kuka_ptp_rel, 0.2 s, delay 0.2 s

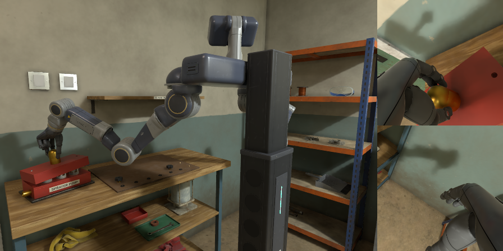R joints 95 50 -17 69 52 -104 -64, 231 -662 114, 0 0 -100, 100 0 0, 96, tips 15 -12 123, 21 106 124, 4 106 125, -13 107 122, -28 104 102. L joints 29 55 13 66 2 -86 -22, 584 512 147, -1 1 -100, -96 -29 1, 31, tips 14 -22 124, 24 -67 125, 6 -69 125, -10 -43 56, -22 -42 51. Torso joints 575. Base. Camera -487 698 398, 74 -66 -13, -67 -74 0

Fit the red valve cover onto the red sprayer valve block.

L: PTP_REL {A1 0.34, A2 0.08, A3 0.09, A4 -0.39, A5 1.20, A6 -0.07, A7 -1.88}
L: GRIP(16.3)
